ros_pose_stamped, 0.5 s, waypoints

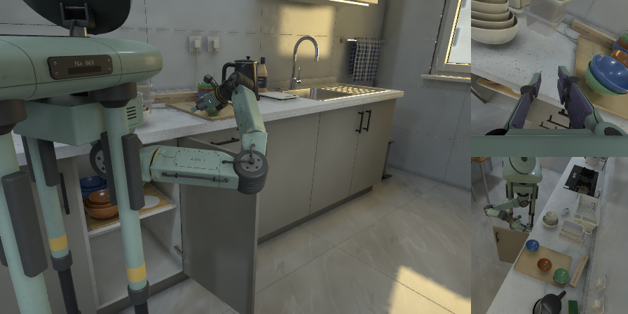R 688 24 904, 28 85 -44, 95 -18 26, 30. Base. Camera -392 -631 1150, 86 39 -34, 42 -91 2
pose: {position: {x: 0.6879, y: 0.0241, z: 0.9043}, orientation: {x: -0.609, y: -0.591, z: -0.470, w: 0.243}}
gripper: {position: 0.0304}
base: {forward: 0.0000, left: 0.0000, turn_left: 0.000}

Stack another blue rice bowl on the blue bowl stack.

pose: {position: {x: 0.8040, y: 0.0499, z: 0.9585}, orientation: {x: -0.652, y: -0.559, z: -0.474, w: 0.195}}
base: {forward: 0.0001, left: 0.0000, turn_left: 0.000}
